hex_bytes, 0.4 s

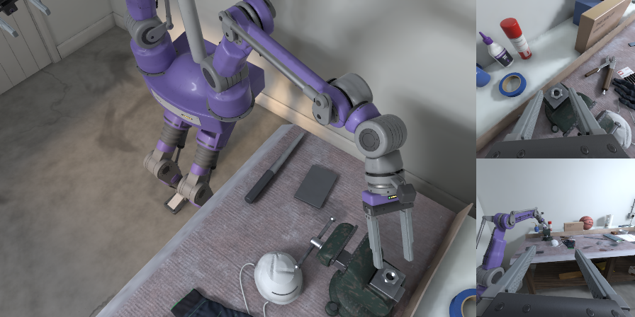R -493 591 849, 74 11 -66, -67 14 -73, 80. L 292 755 329, 16 74 -65, -97 0 -25, 52. Camera 956, 0 80 60, 100 1 0

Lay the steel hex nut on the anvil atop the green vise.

8008008008008008000008867FC4848008008005A6
